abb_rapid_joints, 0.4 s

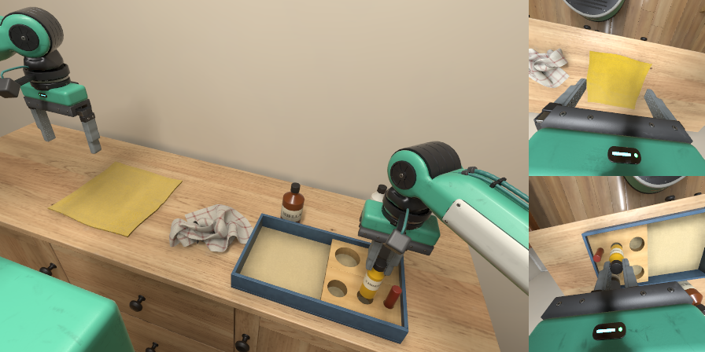R joints 98 74 -90 118 95 -95 45, 478 -380 128, 0 1 -100, 0 100 1, 21. L joints 115 58 -95 118 109 -98 60, 480 273 226, 0 0 -100, 0 100 0, 110. Torso joints 527. Base. Camera 71 -267 561, 78 22 -58, 32 -95 7
T_ROB_R: MoveAbsJ [97.6,73.6,-90.4,118.4,95.4,-94.7,45.0], vmax, fine, tool0;
T_ROB_R: g_MoveTo 20.8;
T_ROB_L: MoveAbsJ [114.6,58.4,-95.4,117.6,108.6,-97.8,59.9], vmax, fine, tool0;
T_ROB_L: g_MoveTo 110.0;
Set_torso [526.7];
Set_base [0.0,0.0,0.0];

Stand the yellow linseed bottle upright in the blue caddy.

T_ROB_R: MoveAbsJ [95.6,73.8,-91.2,118.8,93.6,-92.7,45.0], vmax, fine, tool0;
T_ROB_R: g_MoveTo 17.1;
